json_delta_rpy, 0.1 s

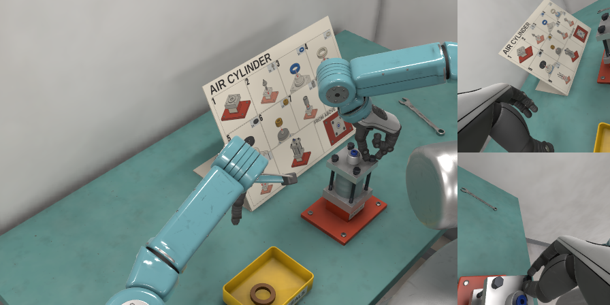R 494 -134 170, 0 0 -100, -44 -90 0, 3, tips 14 34 124, 16 59 125, 6 45 63. L 526 189 172, 0 0 -100, -96 28 0, 57, tips 15 -10 124, 21 -83 126, 4 -83 125. Base. Camera -159 616 1005, 64 -40 -66, -52 -85 0

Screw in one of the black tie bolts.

{"right": {"rotation": {"roll": -0.1, "pitch": 0.0, "yaw": 12.2}, "grip": 0.06, "thumb": {"thumb_x": 0.3, "thumb_y": -1.4, "thumb_z": 0.2}, "index": {"index_x": -0.5, "index_y": 1.7, "index_z": 0.2}}, "left": {"grip": 0.61}}
